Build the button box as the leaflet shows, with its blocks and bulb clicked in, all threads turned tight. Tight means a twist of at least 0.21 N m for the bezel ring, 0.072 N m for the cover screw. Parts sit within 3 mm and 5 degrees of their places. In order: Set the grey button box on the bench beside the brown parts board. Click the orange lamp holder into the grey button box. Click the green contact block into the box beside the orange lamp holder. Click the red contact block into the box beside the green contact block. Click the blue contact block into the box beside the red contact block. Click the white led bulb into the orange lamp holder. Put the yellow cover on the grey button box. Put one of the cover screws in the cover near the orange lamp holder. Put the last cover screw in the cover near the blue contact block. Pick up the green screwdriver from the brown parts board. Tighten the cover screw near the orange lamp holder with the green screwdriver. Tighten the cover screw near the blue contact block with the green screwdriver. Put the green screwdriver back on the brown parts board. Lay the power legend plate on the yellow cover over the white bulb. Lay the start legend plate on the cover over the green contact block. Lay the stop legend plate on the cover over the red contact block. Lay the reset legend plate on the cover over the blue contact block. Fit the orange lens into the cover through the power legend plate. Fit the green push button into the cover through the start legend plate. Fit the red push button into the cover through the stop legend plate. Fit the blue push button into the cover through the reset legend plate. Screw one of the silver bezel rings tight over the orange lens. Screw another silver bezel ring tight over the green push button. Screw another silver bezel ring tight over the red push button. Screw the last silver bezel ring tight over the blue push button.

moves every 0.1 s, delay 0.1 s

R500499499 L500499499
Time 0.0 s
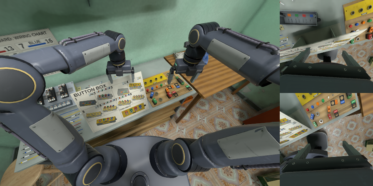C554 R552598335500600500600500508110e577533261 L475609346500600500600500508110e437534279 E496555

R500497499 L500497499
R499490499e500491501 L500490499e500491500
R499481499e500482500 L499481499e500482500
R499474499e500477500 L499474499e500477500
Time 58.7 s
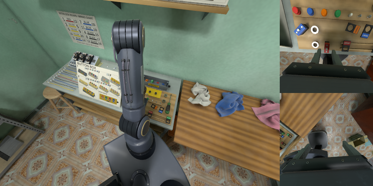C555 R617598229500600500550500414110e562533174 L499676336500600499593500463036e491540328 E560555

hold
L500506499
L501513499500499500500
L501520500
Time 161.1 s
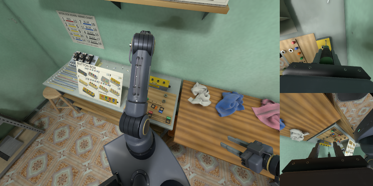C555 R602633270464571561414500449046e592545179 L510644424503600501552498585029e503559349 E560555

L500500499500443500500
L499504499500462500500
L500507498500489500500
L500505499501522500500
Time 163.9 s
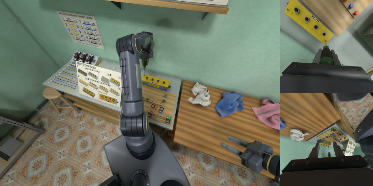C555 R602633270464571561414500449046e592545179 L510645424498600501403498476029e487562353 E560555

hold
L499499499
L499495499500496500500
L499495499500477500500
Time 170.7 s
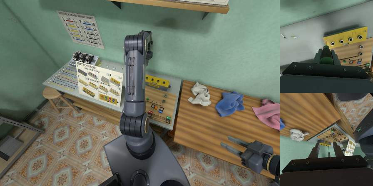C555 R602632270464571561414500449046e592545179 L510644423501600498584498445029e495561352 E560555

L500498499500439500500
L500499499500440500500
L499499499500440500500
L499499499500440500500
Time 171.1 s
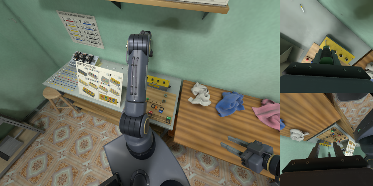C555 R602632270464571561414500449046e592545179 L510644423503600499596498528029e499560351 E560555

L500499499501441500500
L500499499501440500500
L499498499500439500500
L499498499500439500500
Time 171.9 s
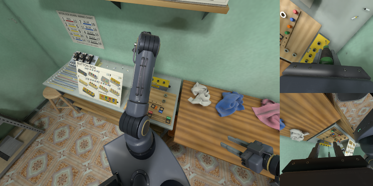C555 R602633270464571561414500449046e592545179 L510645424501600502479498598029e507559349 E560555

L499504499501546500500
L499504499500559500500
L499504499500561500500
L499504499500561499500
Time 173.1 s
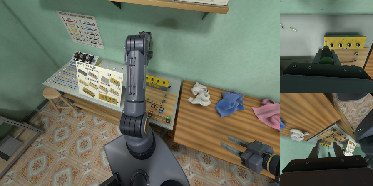C555 R602633270464571561414500449046e592545179 L510645424501600498585498448029e496561352 E560555

L499505499500563500500
L499505499500561499500
L499505499500561499500
L499505499500561500500
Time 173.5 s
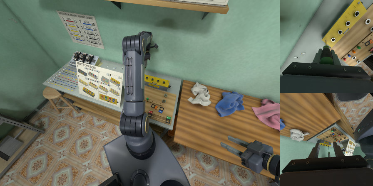C555 R602633270464571561414500449046e592545179 L510645424499600498515498401029e493562353 E560555

L499505499500561500500
L499505499500562500500
L499505499500562500500
L499505499500562500500e486504502
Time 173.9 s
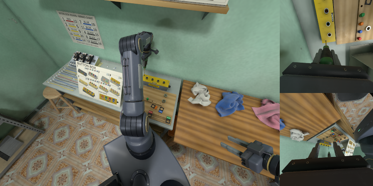C555 R602633270464571561414500449046e592545179 L510645424498600499444498417029e490562353 E560555

L499505500500558500500
L499505500500538500500
L499505499500516500500
hold
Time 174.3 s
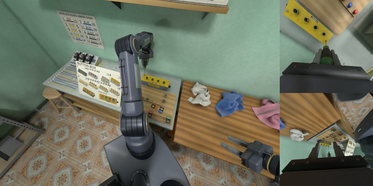C555 R602633270464571561414500449046e592545179 L510645424497600501403498476029e486563353 E560555

hold
L499500500
L499496499500497500500
L499495499500479500500
L499496499500459500500
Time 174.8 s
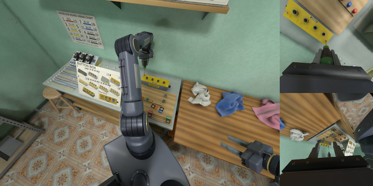C555 R602633270464571561414500449046e592545179 L510645423497600501403498477029e486563353 E560555

L499497499500447500500
L499499498500446500500
L500498498500446500500
L500498499500446500500
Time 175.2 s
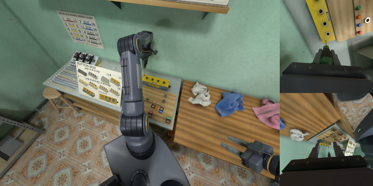C555 R602632270464571561414500449046e592545179 L510644423498600499438498422029e489562353 E560555

L500498499500445500500
L499500498500447500500
L500504498500465500500
L500507499500490500500
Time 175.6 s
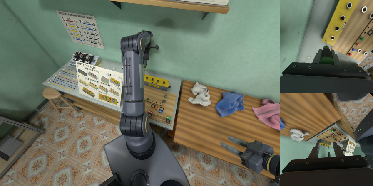C555 R602632270464571561414500449046e592545179 L510644423499600497509498400029e492562352 E560555

L500506499500520500500
R500500499 L500505499500543500500
L499505499500554500500
L499505499500557500500
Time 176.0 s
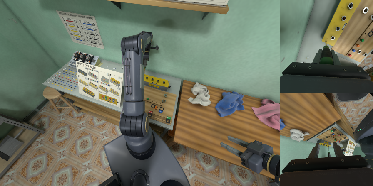C555 R602633270464571561414500449046e592545179 L510645424498600498493498400029e492563353 E560555

L499505499500558499500
L499505499500554499500
L499505499500536500500
L499505499500516500500
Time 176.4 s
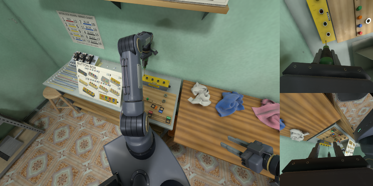C555 R602633270464571561414500449046e592545179 L510645424498600500426498433029e488563353 E560555

hold
hold
L499505499500498500500
L499504499500496500500
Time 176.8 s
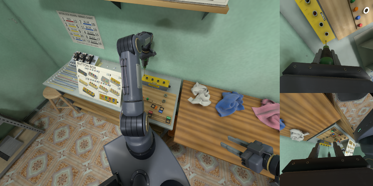C555 R602633270464571561414500449046e592545179 L510645424498600500418498443029e488563353 E560555

L499501499500497500500
L499497499
L499495499500500500500
L500493499
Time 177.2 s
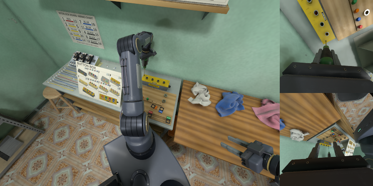C555 R602633270464571561414500449046e592545179 L510645424498600500420498440029e488563353 E560555

L500494498
L500496498
hold
hold
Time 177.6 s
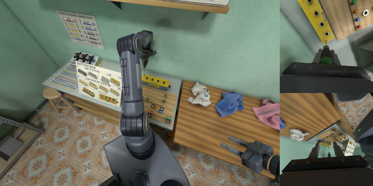C555 R602632270464571561414500449046e592545179 L510643423498600500420498440029e488562352 E560555

L499490499
L500481499500498500500
L504477497501489500500
L509481495500477500500
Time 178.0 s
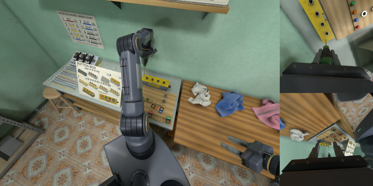C555 R602633270464571561414500449046e592545179 L510639423498600500422498438029e488561352 E560555

L515488493500464500500
L519495492500454500500
L522498490500448500500
L523499490500444500500
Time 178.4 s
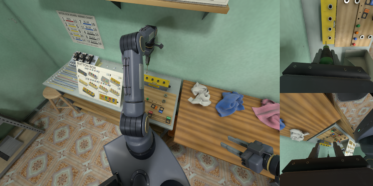C555 R602633270464571561414500449046e592545179 L516635421498600499457498410029e492559350 E560555

L523499490500443500500
L524499490500442500500
L524499490500441500500
L523498490500442500500
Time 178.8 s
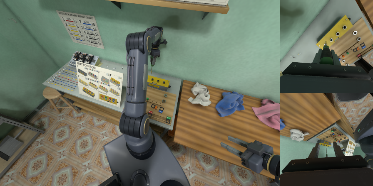C555 R602633270464571561414500449046e592545179 L527635417500600497544498410029e498557348 E560555

L523498490500443500500e512497496
L524499490500441500500
L524499490500442500500
L523499490500442500500
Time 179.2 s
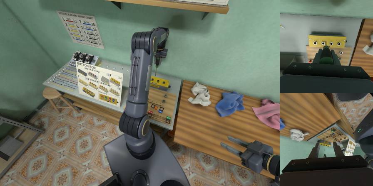C555 R602633270465571561414500449046e592545179 L535635414501600498592498462029e504556346 E560555

L523498491500443500500
L523499491500441499500
L523499491501441500500
L522499490501443500500
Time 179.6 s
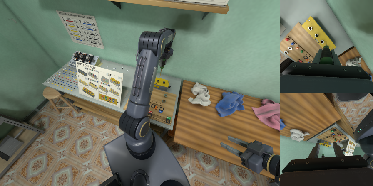C555 R602633270464571561414500449046e592545179 L546635411503600499586498551029e511554343 E560555

L524499490500441500500
L523499491500442500500
L522499491500443500500
L522498491501444500500
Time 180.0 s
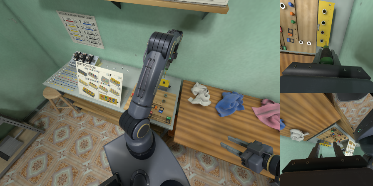C555 R602633270464571561414500449046e592545179 L556635407502600502521498598029e519554340 E560555

L519498492500450500500
L517499493500457500500
L511499495500469500500
L507499496501480500500
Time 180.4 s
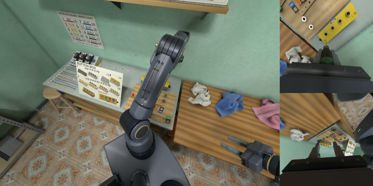C555 R602633270464571561414500449046e592545179 L563635405500600502461498592029e528555336 E560555

L503499497500490500500
L500499498500496500500
hold
hold
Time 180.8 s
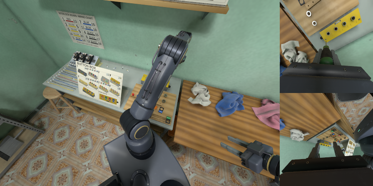C555 R602633270464571561414500449046e592545179 L565635404500600503444498583029e530555335 E560555

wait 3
L500507499500500499500
L500516498
L499520498
L499517499
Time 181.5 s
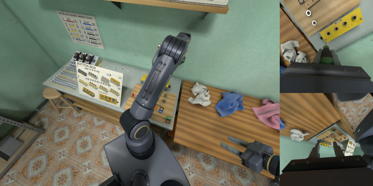C555 R602633270464571561414500449046e592545179 L565637404500600503444498583029e530556336 E560555

L499512499
L499507500
L499504499
L499504499
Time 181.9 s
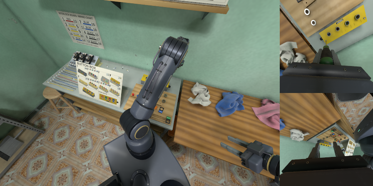C555 R602633270464571561414500449046e592545179 L565644403500600503444498583029e531557337 E560555

hold
hold
hold
L500503500500524500500
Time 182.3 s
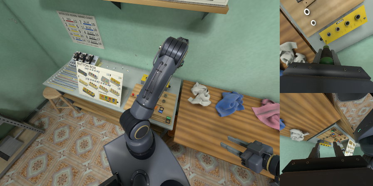C555 R602633270464571561414500449046e592545179 L565645404500600503444498583029e531558337 E560555

L500503500500548500500
L499503500500560500500
L499503499500562499500
L499503499500561500500
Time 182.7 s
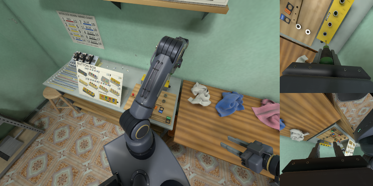C555 R602633270464571561414500449046e592545179 L566645404501600502494498600029e528558339 E560555

L499503499500561500500
L499503500500561500500
L499503500500563500500
L499503500500563500500
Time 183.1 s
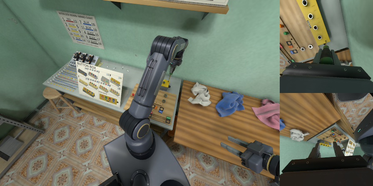C555 R602633270464571561414500449046e592545179 L566645403502600500579498562029e523558342 E560555

L499503499500562500500e489507511
L499503499500562500500
L499503500500561500500
L499503500500562500500
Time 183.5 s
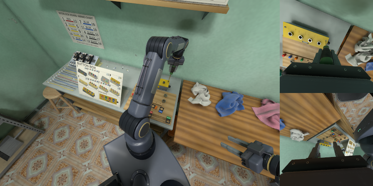C555 R602632270464571561414500449046e592545179 L566644403501600498598499479029e519560346 E560555

L499503500500561500500
L499503500500562500500
L498503500500562499500
L498503500500561499500
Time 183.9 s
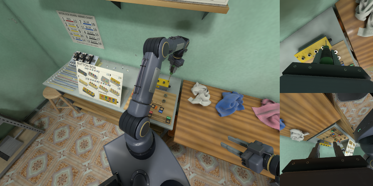C555 R602632270464571561414500449046e592545179 L566644403499600497547498412029e517562349 E560555

L499503500501561500500
L500503500501562500500
L499503500500562500500
L499503500500561499500
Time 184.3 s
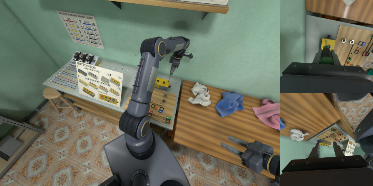C555 R602632270464571561414500449046e592545179 L565644403498600499464498407029e514563351 E560555

L499503500500562499500
L499503500501561499500
L499503499501561500500
L500503500501562500500
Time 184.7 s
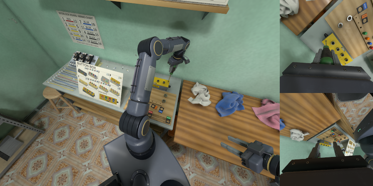C555 R602632270464571561414500449046e592545179 L565644403498600501406498467029e511565353 E560555

L500503500500557500500e490508508
L499503500500538499500
L499503500500516499500
hold
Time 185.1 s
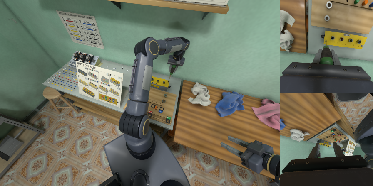C555 R602633270464571561414500449046e592545179 L565645403499600502405498530029e507567355 E560555

hold
L499499499
L499495499501496499500
L499494499501476500500
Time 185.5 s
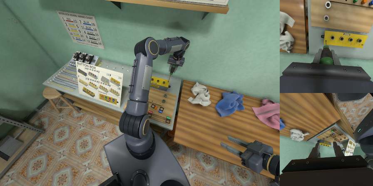C555 R602633270464571561414500449046e592545179 L565645403499600502405498531029e507567355 E560555

L500494499500455500500
L500497499500443500500
L499499499500440500500
L499499499500440500500
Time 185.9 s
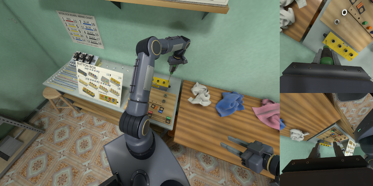C555 R602633270464571561414500449046e592545179 L565643403498600501405498469029e509565353 E560555

L500498499500440500500
L500498499500439500500
L499499498500440500500
L499499498500440500500
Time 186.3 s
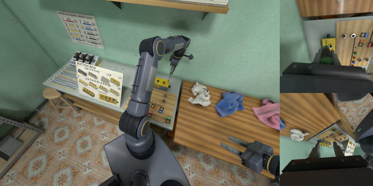C555 R602633270464571561414500449046e592545179 L565643403498600499461498408029e512563351 E560555

L499499499500440500500
L500499499500440500500
L500499499500439500500
L500499499500441500500
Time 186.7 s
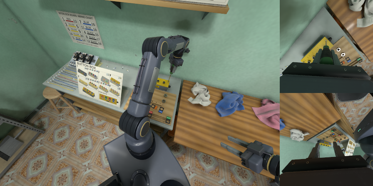C555 R602633270464571561414500449046e592545179 L565643403500600498545498411029e515562349 E560555

L499499499500441500500
L499499499500440500500
L500499499500441500500e505498496
L500499499500440500500
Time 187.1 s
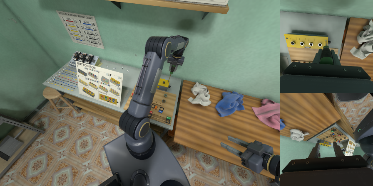C555 R602633270464571561414500449046e592545179 L565643403501600498593498464029e518560346 E560555

L499499499500440500500
L499498499500440500500
L499498499500440500500
L499499499500439500500
